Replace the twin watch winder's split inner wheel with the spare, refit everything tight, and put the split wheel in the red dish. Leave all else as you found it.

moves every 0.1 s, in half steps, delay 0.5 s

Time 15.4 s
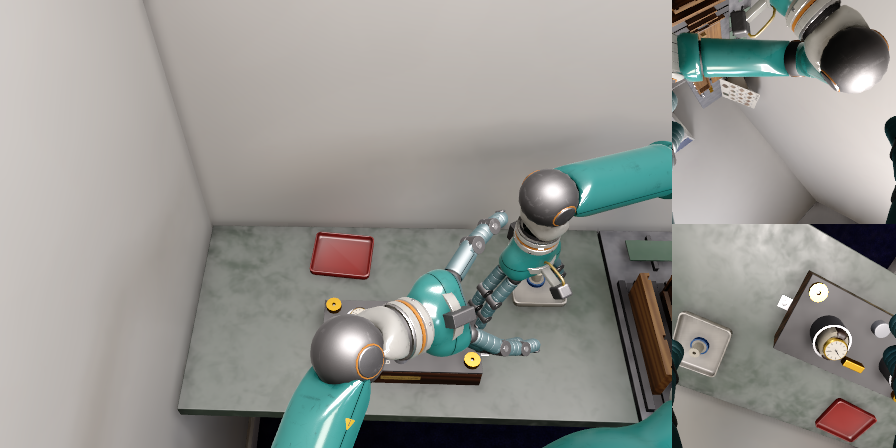C552 R559724393500600500410500456126t500425646i512574647m488574647e625688418 L542664361580529552475437573126t500575645i512425647m488426647e472683269

L445470527490486453500e504504487
L441474526490486457500e504504487
L439480526491486459500e503504490
L439484526491484461500e503504490
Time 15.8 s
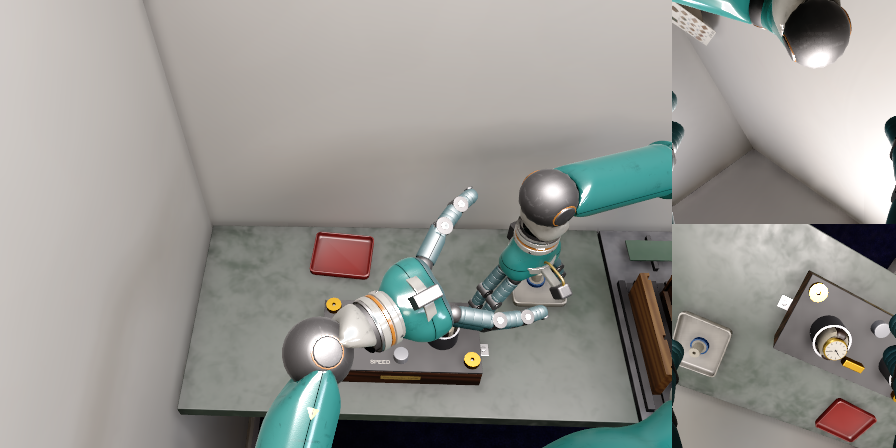C552 R559724393500600500410500455126t500425646i512574647m488574647e625688418 L536655366584502555450460577126t500575645i512425647m488426647e473683266

L440490522491484465500e503504490
L442494520492486469500e503504490
L446496517494488471500e501504492
L451498514495490474500e501504492
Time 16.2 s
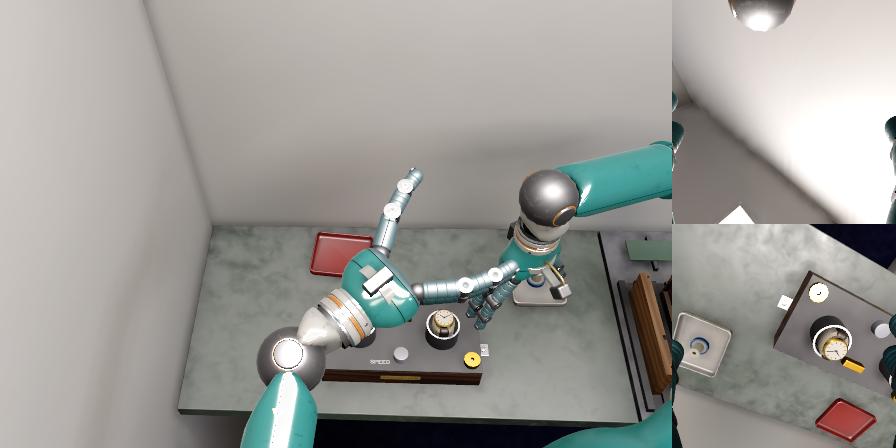C552 R559724393500600500410500456126t500425646i512574647m488574647e625688418 L523649372574480564433485573126t500575645i512425647m488426647e474684264

L457500512493490479500e501502494
L465502509496492482500e501502494
L473502506496494486500
L480502505497494492500
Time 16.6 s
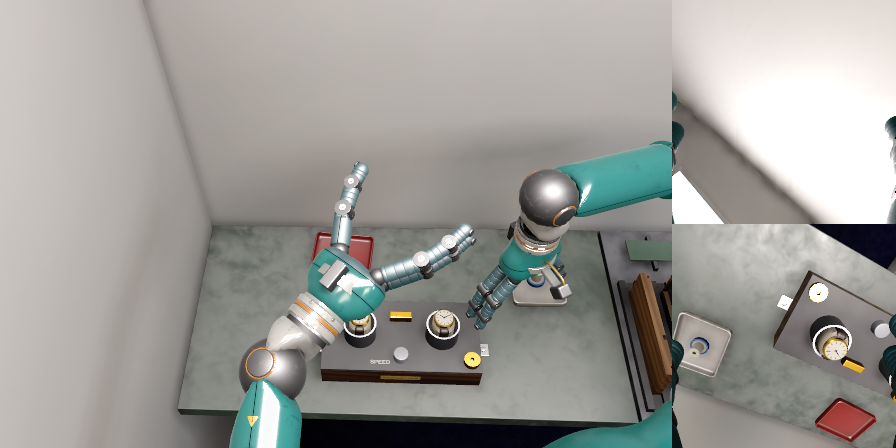C552 R559724393500600500410500455126t500425646i512574647m488574647e625688418 L512648376562469572426504567126t500575645i512425647m488426647e474685262

L490500501499496496500
L496500501
hold
hold
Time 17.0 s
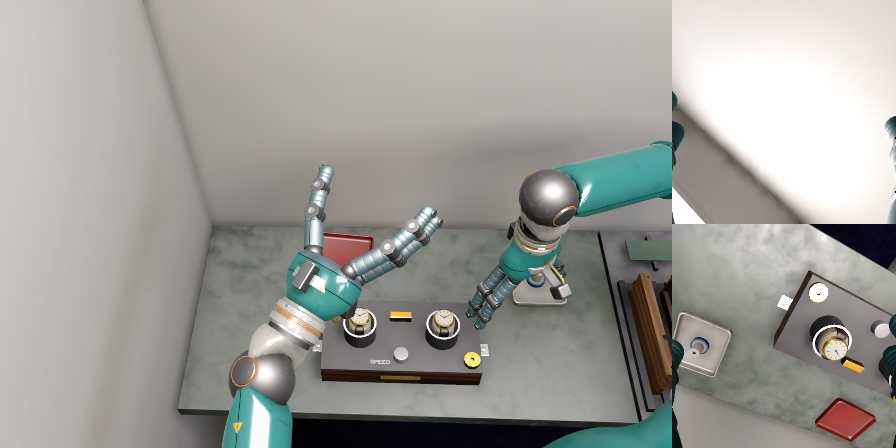C552 R559724393500600500410500455126t500425646i512574647m488574647e625688418 L502648379552463577423519561126t500575645i512425647m488426647e475685261

hold
hold
L498500498
L493502495502502502500
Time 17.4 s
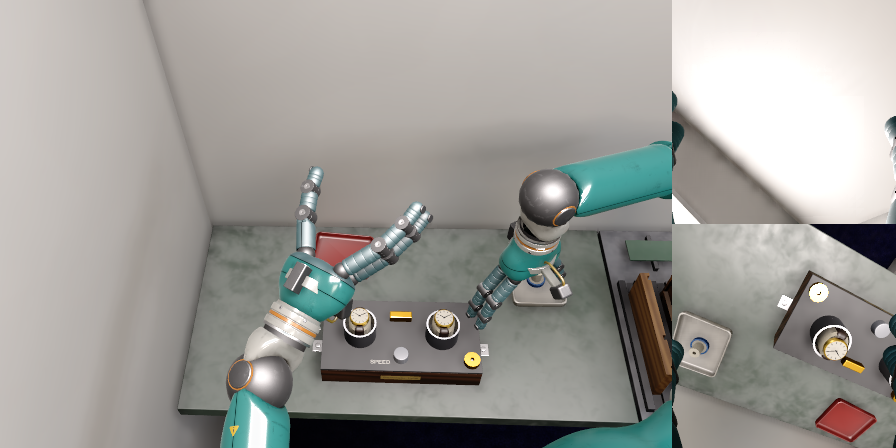C552 R559724393500600500410500456126t500425646i512574647m488574647e625688418 L501648379550462578422521560126t500575645i512425647m488426647e474686261

L489502491504502503500e486512498
L484504488505502505500e480520499
L482506486507504507500e474526499
L478512487507504509500e468530502
L476516489508504511500e464534505
L475522491508506513500e461538509
L475530495508506515500e457542514
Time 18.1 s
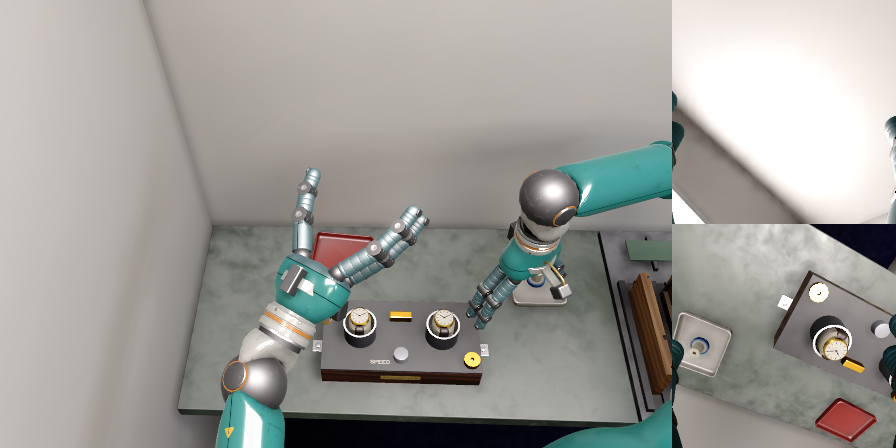C552 R559724393500600500410500455126t500425646i512574647m488574647e625688418 L499648378551462577423518561126t500575645i512425647m488426647e472688260

L478538501506508517500e454546520
L483546508507508519500e451548529
L488554518505510522500e452548537
L495562525503510526500e455544544
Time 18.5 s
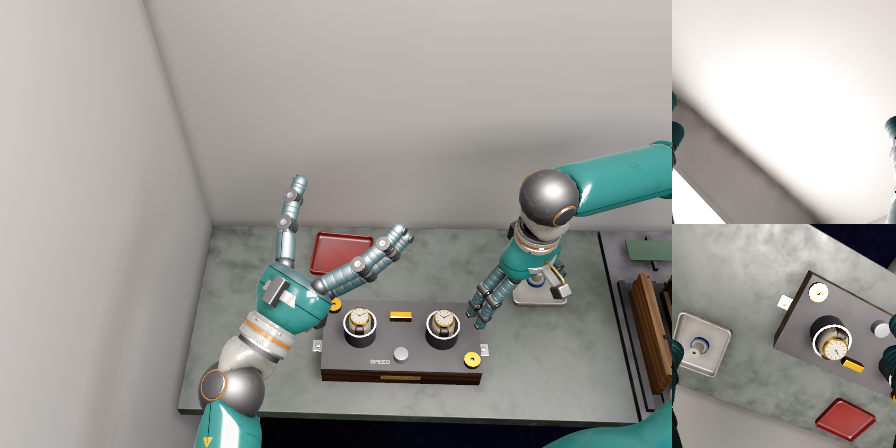C552 R559724393500600500410500455126t500425646i512574647m488574647e625688418 L495650375555461574423511563126t500575645i512425647m488426647e467693261

L502572534502510528500e456546552
L511578541500512530500
L521586550496514533500
L530590557497512537500e470532575
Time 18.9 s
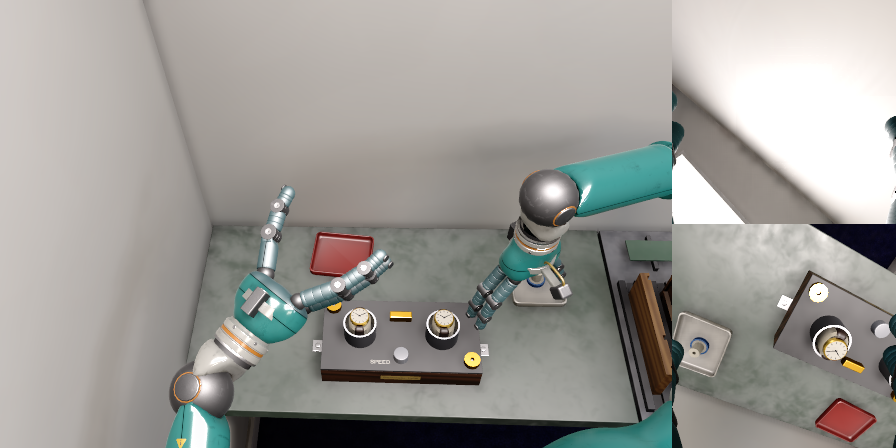C552 R558724393500600500410500455126t500425646i512574647m488574647e625688418 L490660376565466568427496568126t500575645i512425647m488426647e454705267

L536594560495512541500e476524580
L544594561496514543500e485512583
L547598562494514545500e491506584
L552598556490516550500e498500589
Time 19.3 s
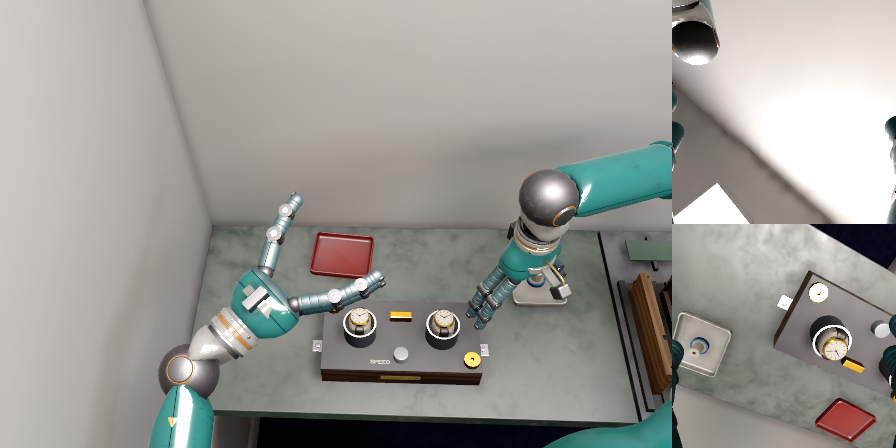C552 R558724393500600500410500456126t500425646i512574647m488574647e625688418 L492676383577480561436481574126t500575645i512425647m488426647e446715280

L554606543483522555500e504494592
L550614528476528560500e514480593
L538616515468528565500e525470594
L519606510467522569500e532464589
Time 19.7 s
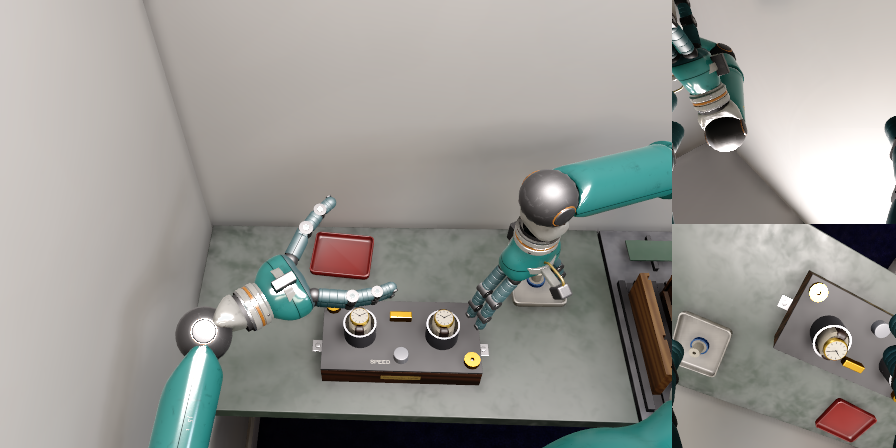C552 R559724393500600500410500456126t500425646i512574647m488574647e625688418 L499694394584502554449468580126t500575645i512425647m488426647e442718293

L501590508469514571500e537460580
L485572508471508568500e541454569
L473554508474504566500e544454559
L467536508480500563500e543458549
